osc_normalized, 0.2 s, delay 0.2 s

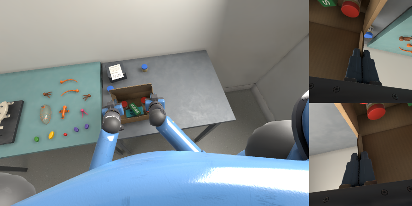R 489 -75 155, 80 -5 -59, 7 100 2, 6. L 489 141 154, 80 5 -60, -8 100 -3, 6. Base. Camera 88 -11 892, 44 -8 -90, -18 -98 0

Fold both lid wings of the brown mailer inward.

[-0.048, 0.001, -0.067, -0.018, -0.179, 0.011, 1.00, -0.047, 0.004, -0.072, 0.016, -0.188, -0.008, 0.99, 0.000, 0.000, 0.000]
